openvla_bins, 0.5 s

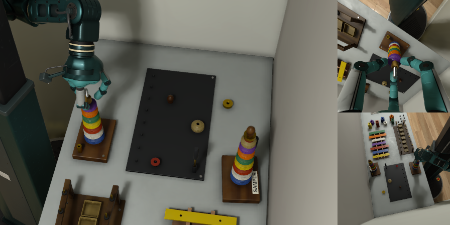R -205 -38 1426, -1 59 81, 13 -80 59, 33, tips 0 -24 152, 23 13 152, -20 12 152. Base. Camera 1332, 1 -59 -81

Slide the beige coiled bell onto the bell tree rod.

130 113 108 128 127 126 102 128 118 128 135 132 128 119 133 128 128 128 128
